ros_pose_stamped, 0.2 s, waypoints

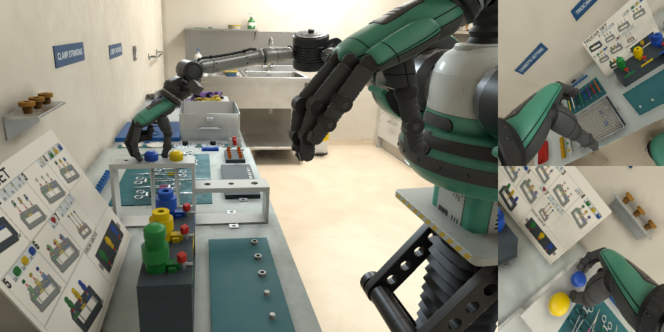R 602 -328 183, 0 0 -100, 94 34 0, 47, tips 15 16 124, 24 77 125, 6 77 125, -10 40 66, -21 39 59. L 324 275 377, 0 0 -100, -100 0 0, 96, tips 15 12 123, 21 -106 124, 4 -106 125, -13 -107 122, -28 -104 102. Base. Camera 476 653 483, -11 -94 -32, -99 11 2
right_pose: {position: {x: 0.6018, y: -0.3282, z: 0.1828}, orientation: {x: 0.574, y: 0.819, z: 0.001, w: 0.001}}
right_gripper: {position: 0.0465}
right_thumb: {thumb_x: 0.0150, thumb_y: 0.0157, thumb_z: 0.1244}
right_index: {index_x: 0.0235, index_y: 0.0771, index_z: 0.1251}
right_middle: {middle_x: 0.0058, middle_y: 0.0772, middle_z: 0.1251}
right_ring: {ring_x: -0.0101, ring_y: 0.0404, ring_z: 0.0659}
right_little: {little_x: -0.0213, little_y: 0.0387, little_z: 0.0594}
left_pose: {position: {x: 0.3237, y: 0.2755, z: 0.3772}, orientation: {x: 0.707, y: -0.707, z: -0.001, w: 0.002}}
left_gripper: {position: 0.0960}
left_thumb: {thumb_x: 0.0151, thumb_y: 0.0120, thumb_z: 0.1231}
left_index: {index_x: 0.0211, index_y: -0.1057, index_z: 0.1242}
left_middle: {middle_x: 0.0040, middle_y: -0.1062, middle_z: 0.1253}
left_ring: {ring_x: -0.0125, ring_y: -0.1069, ring_z: 0.1215}
left_little: {little_x: -0.0281, little_y: -0.1044, little_z: 0.1022}
base: {forward: 0.0000, left: 0.0000, turn_left: 0.000}

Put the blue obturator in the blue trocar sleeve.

right_pose: {position: {x: 0.6019, y: -0.3282, z: 0.1825}, orientation: {x: 0.574, y: 0.819, z: 0.002, w: 0.001}}
right_gripper: {position: 0.0389}
right_thumb: {thumb_x: 0.0150, thumb_y: 0.0207, thumb_z: 0.1244}
right_index: {index_x: 0.0235, index_y: 0.0731, index_z: 0.1251}
right_middle: {middle_x: 0.0068, middle_y: 0.0722, middle_z: 0.1251}
right_ring: {ring_x: -0.0102, ring_y: 0.0400, ring_z: 0.0655}
right_little: {little_x: -0.0209, little_y: 0.0388, little_z: 0.0594}
left_pose: {position: {x: 0.3239, y: 0.2756, z: 0.3771}, orientation: {x: 0.707, y: -0.707, z: -0.001, w: 0.002}}
base: {forward: -0.0001, left: 0.0000, turn_left: 0.000}
